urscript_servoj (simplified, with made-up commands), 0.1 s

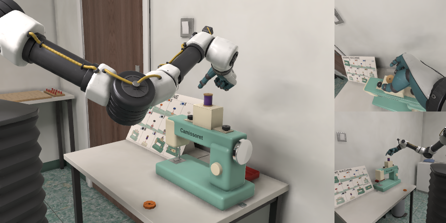R joints 29 54 85 77 -61 36, 578 -456 383, 31 69 -65, 91 -41 0, 41, tips 15 9 125, 15 87 127, 7 43 74, -10 40 66, -22 39 59. Torso joints 400. Base. Camera -429 -879 559, 84 49 -24, 51 -86 1
servoj([0.5027, 0.9417, 1.4775, 1.3409, -1.0715, 0.6204])
rq_move(145)
set_thumb([0.015, 0.009, 0.125])
set_index([0.015, 0.087, 0.127])
set_middle([0.007, 0.043, 0.074])
set_ring([-0.010, 0.040, 0.066])
set_little([-0.022, 0.039, 0.059])
set_torso([0.400])
set_base([0.000, 0.000, 0.0000])

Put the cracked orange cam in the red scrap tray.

rq_move(69)
set_thumb([0.015, -0.012, 0.123])
set_index([0.015, 0.105, 0.123])
set_base([0.000, 0.000, 0.0001])
